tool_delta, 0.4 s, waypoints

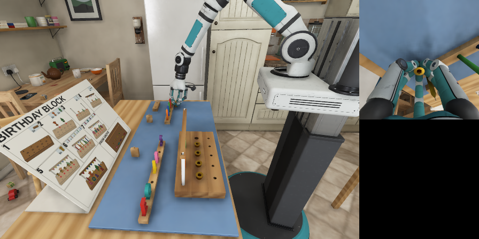R -27 434 942, -17 98 -6, -99 -17 -2, 14, tips 0 -15 147, 14 -4 148, 9 12 147, -9 12 147, -14 -4 148. Base. Camera 473, -1 51 86, 100 2 0

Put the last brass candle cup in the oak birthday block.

R501500497500500500486t500505497i492502496m496494497r504494497l509502496
